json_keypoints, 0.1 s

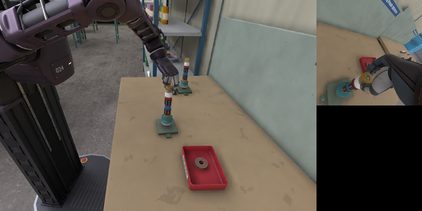R 512 49 213, 0 0 -100, 78 -62 0, 22, tips 13 21 104, 20 56 105, 5 57 105, -8 35 47, -18 35 43. Camera 521 -537 506, -7 83 -55, 99 11 3
{"arm": {"points": [511.2, 49.1, 333.1, 495.1, 62.1, 213.1, 528.3, 35.7, 213.2], "thumb": [13.4, 21.5, 104.3], "index": [19.9, 56.3, 105.2], "middle": [5.0, 56.6, 105.0], "ring": [-8.2, 35.4, 47.4], "little": [-18.4, 35.2, 42.8]}}

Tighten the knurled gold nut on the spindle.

{"arm": {"points": [512.1, 49.6, 333.5, 505.0, 61.0, 213.5, 519.5, 37.7, 213.6], "thumb": [13.9, 32.0, 101.9], "index": [18.9, 51.2, 104.4], "middle": [4.8, 50.9, 103.2], "ring": [-8.2, 35.8, 47.0], "little": [-18.1, 35.2, 42.7]}}
